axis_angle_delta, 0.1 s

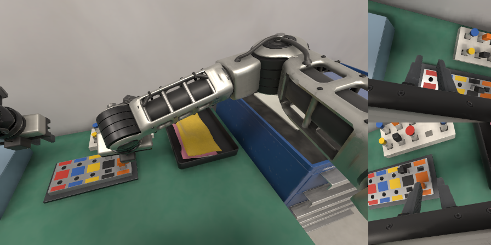R 466 8 110, 55 5 -83, -5 -99 -9, 29. L 579 235 118, 52 -2 -86, -5 -100 0, 28. Base. Head -20 40. Camera 120 -29 468, 72 -26 -64, -34 -94 0

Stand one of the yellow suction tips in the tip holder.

right position: -1.2 -4.0 0.9; rotation: 1.00 0.01 0.00 4.2
left position: 1.7 -2.4 -0.3; rotation: -0.57 -0.82 0.08 0.8
base: 0.0 0.0 0.0
